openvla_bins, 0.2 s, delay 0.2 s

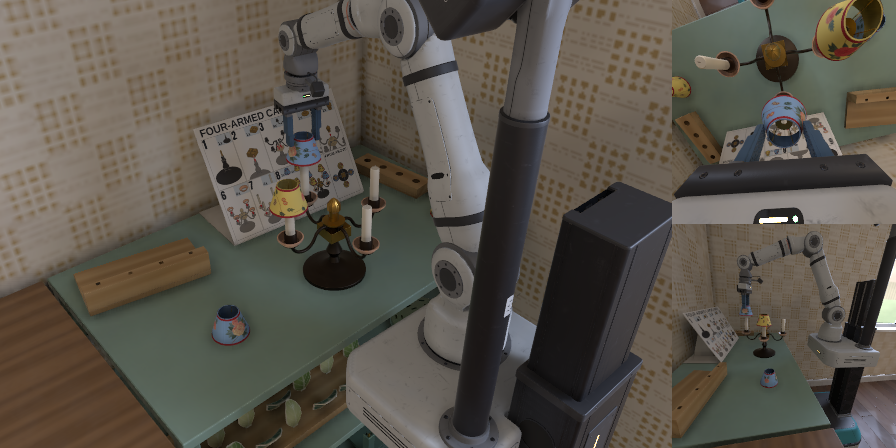R -74 -193 1393, 0 83 56, -86 29 -42, 54. Base. Camera 928, -1 -83 -56

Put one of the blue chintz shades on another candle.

129 131 130 128 128 128 116 128 128 128
